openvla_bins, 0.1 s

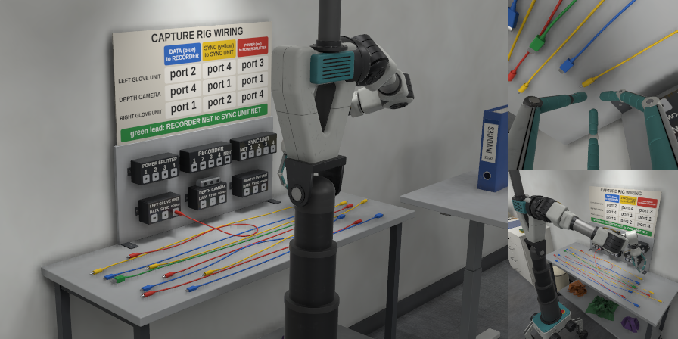R 141 56 2725, 5 84 53, -90 -19 39, 24, tips 0 -18 200, 16 9 200, -16 10 200. Base. Camera 843, 1 -97 -26

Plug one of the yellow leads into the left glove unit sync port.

130 131 130 123 139 127 35 128 128 128 128 128 128 128 128 128 128 128 128
